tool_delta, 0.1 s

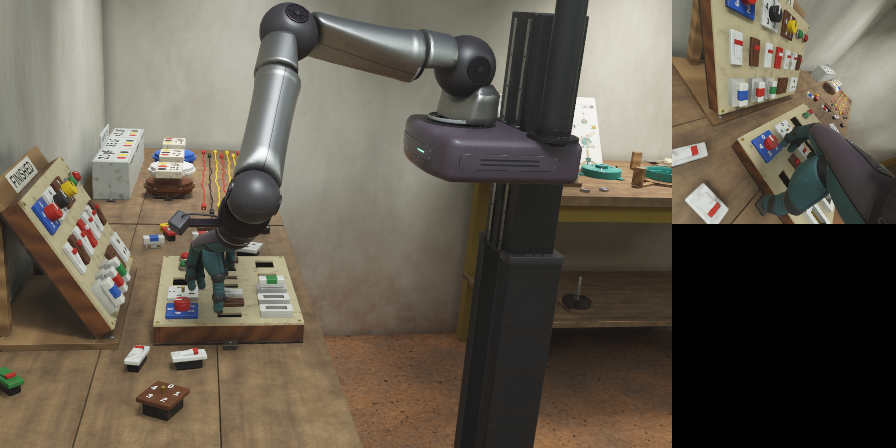R -183 467 1132, -4 100 8, -54 -9 84, 73, tips 15 3 125, 24 91 125, 6 90 126, -10 40 66, -21 39 60. Base. Camera 559, 2 28 96, 100 -6 0

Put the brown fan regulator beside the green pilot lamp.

R546443494503502476500t500500500i500500500m500500500r500500500l500500500 B500500500
